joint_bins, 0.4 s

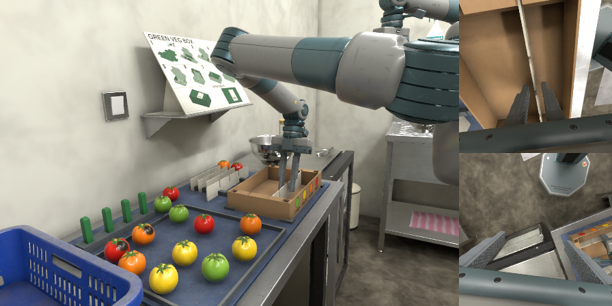R joints 123 49 -93 113 -61 102 -114, 490 -256 380, 0 0 -100, 0 100 0, 128. L joints 104 18 -125 101 -76 75 15, 543 139 48, -15 26 -95, -86 -51 0, 26. Torso joints 774. Base. Camera -189 709 405, 87 -43 -24, -46 -89 -5

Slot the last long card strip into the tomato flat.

128 128 128 128 128 128 128 255 140 140 135 137 131 129 124 52 128 128 128 128
